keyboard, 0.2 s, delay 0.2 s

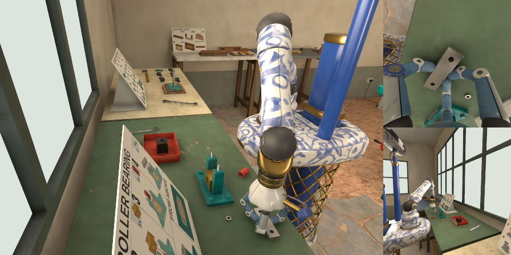R 195 508 431, 1 100 0, -97 1 -22, 23, tips 0 -33 133, 4 8 133, -15 7 130. Base. Camera 508, 1 46 89, 100 -2 0

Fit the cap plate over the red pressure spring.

> z35 thumb 0 -8 8 index 19 8 -1 middle -11 8 6
